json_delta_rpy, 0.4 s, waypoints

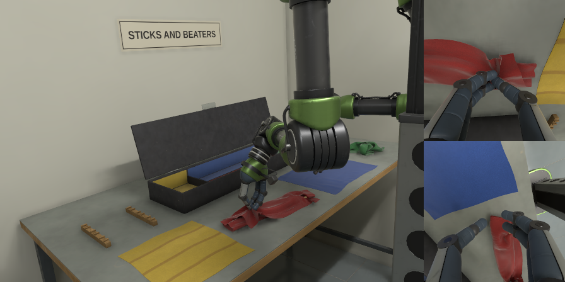R 314 -199 892, 0 0 -100, -97 26 0, 25, tips 0 -21 145, 12 21 147, -12 21 147. L 347 104 853, 15 0 -99, 17 99 3, 0, tips 0 4 145, 12 -4 147, -12 -5 147. Base. Camera -289 822 1295, 72 -65 -24, -68 -73 -8

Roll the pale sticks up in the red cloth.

{"right": {"position": {"x": -0.3, "y": 0.2, "z": -0.1}, "grip": 0.19, "thumb": {"thumb_x": 0.0, "thumb_y": -0.1, "thumb_z": 0.0}, "index": {"index_x": 0.0, "index_y": 0.3, "index_z": 0.3}, "middle": {"middle_x": 0.0, "middle_y": 0.3, "middle_z": 0.3}}, "left": {"position": {"x": 18.4, "y": -6.9, "z": 18.3}, "rotation": {"roll": 1.8, "pitch": -0.7, "yaw": -10.2}, "thumb": {"thumb_x": 0.0, "thumb_y": -29.0, "thumb_z": -20.0}, "index": {"index_x": 0.0, "index_y": 23.8, "index_z": -13.6}, "middle": {"middle_x": 0.0, "middle_y": 25.6, "middle_z": -14.7}}, "base": {"forward": 0.4, "left": 0.1, "turn_left": 0.0}}
